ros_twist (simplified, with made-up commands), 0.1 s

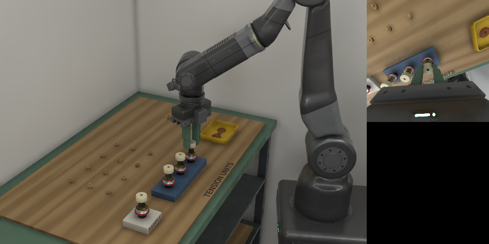R 426 -70 93, 0 1 -100, -63 -78 -1, 24. Camera 285 1140 780, 12 -88 -46, -99 -14 0

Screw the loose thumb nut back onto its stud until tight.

twist: {linear: {x: 0.000, y: 0.000, z: 0.000}, angular: {x: 0.00, y: 0.04, z: -2.21}}
gripper: {position: 0.013}
